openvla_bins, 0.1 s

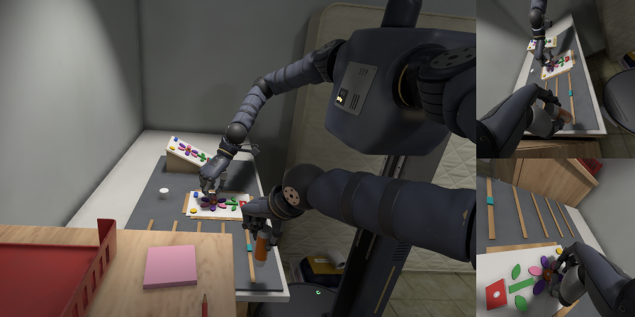R -82 126 922, -9 91 40, -67 24 -70, 3, tips 17 33 107, 19 57 108, 7 44 69, -10 41 61, -21 40 55. L 57 178 603, -9 91 40, 43 40 -81, 22, tips 15 -30 124, 23 -67 125, 6 -67 124, -10 -43 56, -22 -42 51. Base. Camera 531, 9 -91 -40

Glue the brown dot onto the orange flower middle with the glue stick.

128 130 129 129 128 128 0 128 128 128 128 128 128 128 128 128 128 128 128 128 128 128 128 128 128 128 128 128 18 128 128 128 128 128 128 128 128 128 128 128 128 128 128 128 128 128 128
